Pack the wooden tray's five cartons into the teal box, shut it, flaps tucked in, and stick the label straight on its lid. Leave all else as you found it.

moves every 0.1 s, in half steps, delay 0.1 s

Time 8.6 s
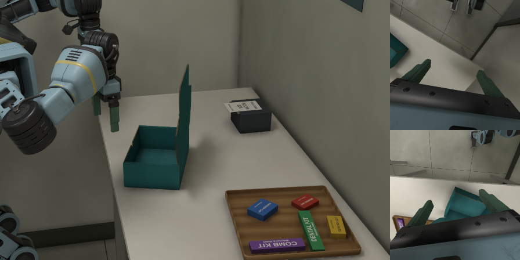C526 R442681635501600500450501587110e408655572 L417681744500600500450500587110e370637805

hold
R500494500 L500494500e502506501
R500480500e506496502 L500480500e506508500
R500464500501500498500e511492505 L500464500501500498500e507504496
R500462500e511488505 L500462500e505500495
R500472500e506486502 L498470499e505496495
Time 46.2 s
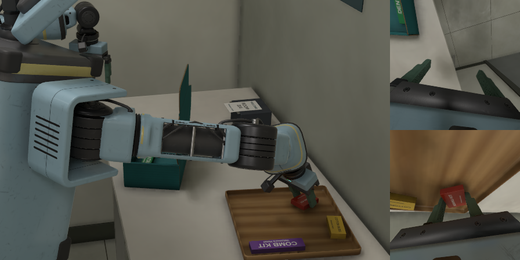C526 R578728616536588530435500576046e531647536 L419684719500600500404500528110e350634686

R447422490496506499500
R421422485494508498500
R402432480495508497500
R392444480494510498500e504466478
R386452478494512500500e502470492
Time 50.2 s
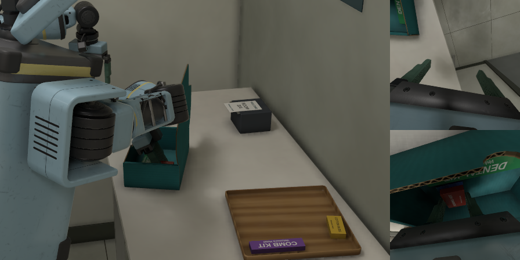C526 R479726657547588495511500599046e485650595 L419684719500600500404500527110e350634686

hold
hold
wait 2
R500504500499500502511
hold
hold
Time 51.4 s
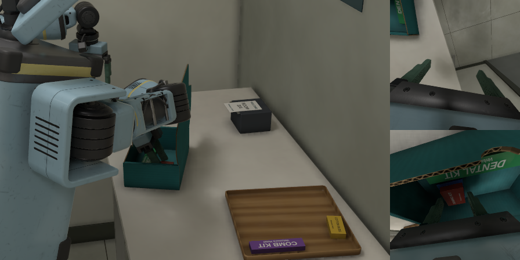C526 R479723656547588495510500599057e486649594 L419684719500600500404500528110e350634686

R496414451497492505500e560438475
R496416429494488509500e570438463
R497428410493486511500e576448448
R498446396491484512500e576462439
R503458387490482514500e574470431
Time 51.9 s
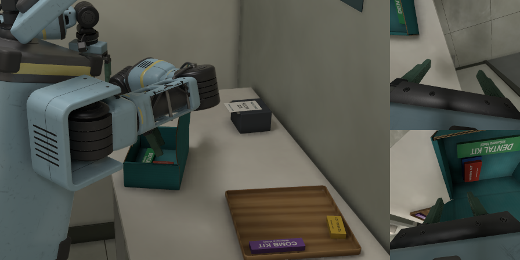C526 R478703639541591497500504600057e503635585 L419684719500600500404500527110e350634686

R508468382490482514500e572478422
R518474385493482513500e569482413
R530484386493482513500e567488402
R545488392493486513500e565490387
R562494398494490513500e558494373
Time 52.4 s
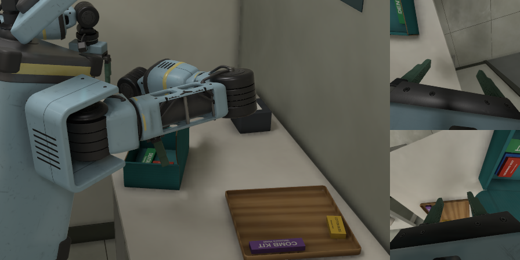C526 R483696608531595497482509598057e522629563 L419684719500600500404500527110e350634686

R576496408499496512500e547496359
R584500417501504513500e534502354
R589498428501510513500e522502353
R594504434501514513500e507506363
R598508441503516513500e494506374
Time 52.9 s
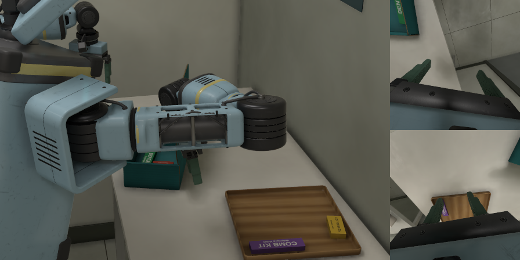C526 R505695586519598497482507598057e533628525 L419684719500600500404500527110e350634686

R599516446505516514500
R602524450503514513500
R603534455503508511500
R601542463504502509500
R597552463502498509500
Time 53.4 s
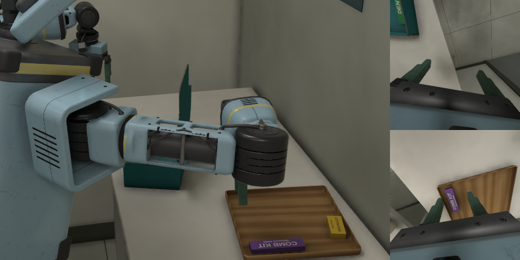C526 R533701572506600499493502600057e530631497 L419684719500600500404500528110e350634686

R589560468502496509500
R577566475502496507500
R556562484501496502500e505510514
R529550491502496501500
R511530497
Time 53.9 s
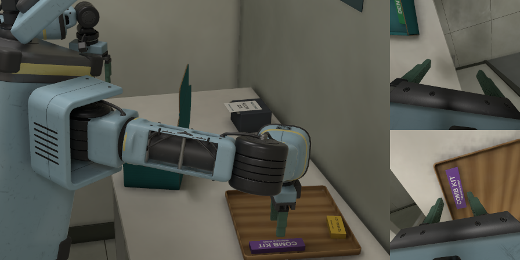C526 R552716565500600500490500599057e529635495 L419684719500600500404500528110e350634686

R502512499500500500500
hold
hold
R498518506498498499497
R497534510498498499496
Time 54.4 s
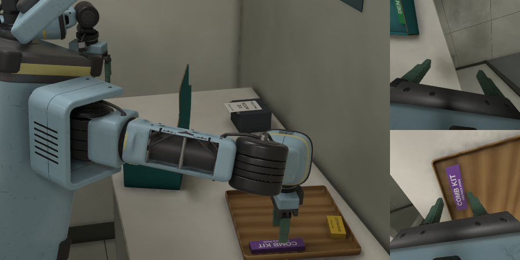C526 R554720565500600501489499599057e530636496 L419684719500600500404500527110e350634686

R497542510
R500542508501498498497
R501538504
R498532501500500500497
R500518500
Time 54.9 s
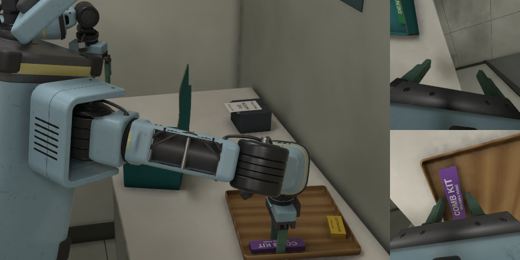C526 R553731567500600500487500599047e531640501 L419684719500600500404500527110e350634686

R501506498500500500497
hold
R500502500500500500497
hold
R500502500500500500497
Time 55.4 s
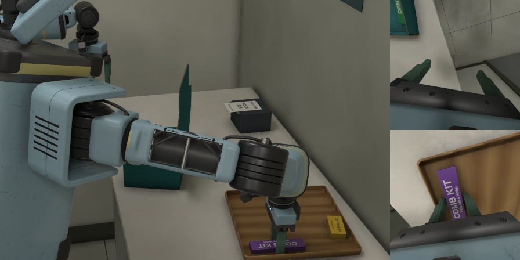C526 R553733567500600500487500599041e531641502 L419684719500600500404500527110e350634686

hold
R501502498500500500497
hold
R500502500498500499497
hold
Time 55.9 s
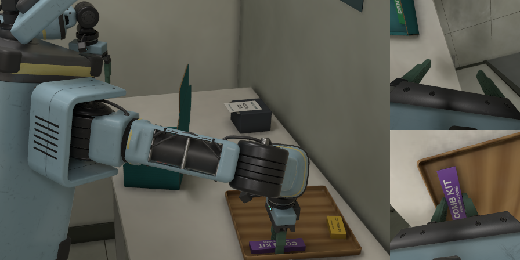C526 R553733567500600500488500599034e531641502 L419684719500600500404500527110e350634686

R500502500500500500500
hold
R500498500
R498484501
R493464504498498499500
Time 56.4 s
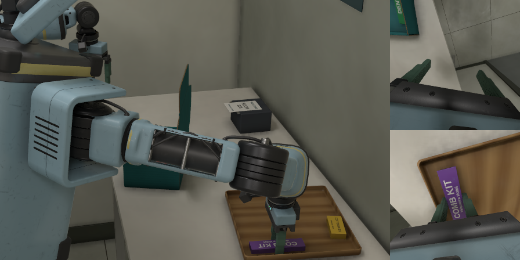C526 R553732567500600500488500599034e531641502 L419684719500600500404500527110e350634686

R475440508496492499500
R453424512494484500500e500470492
R430422521490476499500
R412430528486470498500
R401442532484466500500
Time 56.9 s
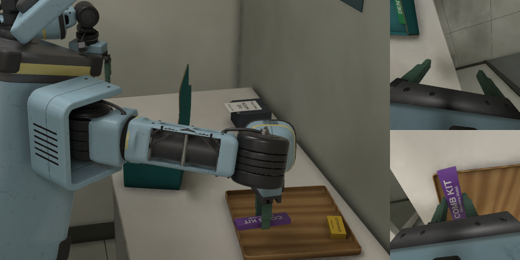C526 R541715570502600494474506596034e531635500 L419684719500600500404500527110e350634686

R396450535483464502500e512482557
R393458536484462506500e512482573
R393462538483462510500e509484583
R392464540482462512500e504486594
R394462542482462514500e497486605
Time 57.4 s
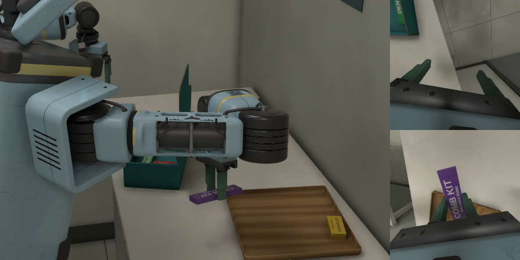C526 R512702580503598480442518579034e533631516 L419684719500600500404500527110e350634686

R397462547479460515500e488488617
R399462552477460517500e477488626
R406458558471460515500
R411458561467460514500e444488642
R420460574470462513500e426470640
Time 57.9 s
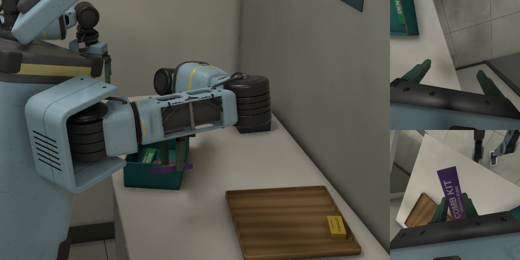C526 R485691594502591458415523547034e529628549 L419684719500600500404500527110e350634686

R430468585474466512500e409456633
R443482599485470510500e406466614
R454494610497476512500e410482592
R467512617511482511500e423504571
R479526621522486510500e436520553
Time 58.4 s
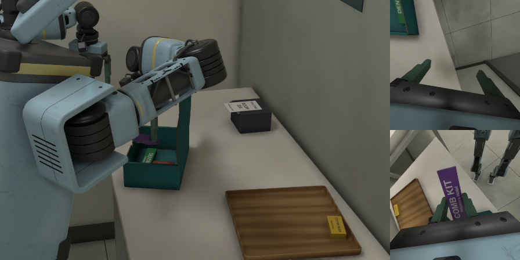C526 R469686620506584446403519518034e505620582 L419684719500600500404500527110e350634686

R486538623531490508500e446528541
R492544626539494508500e454530531
R496550625544496507500e464542526
R499554622544498505500e466544518
R502562610545498504500
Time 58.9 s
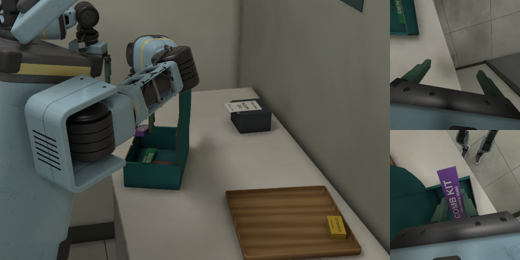C526 R465696653502597474401506514034e490628594 L419684719500600500404500528110e350634686

R506560597541498502500
R505554566529500501500
R504540538516502500500
R504524516
R503510505504500499500
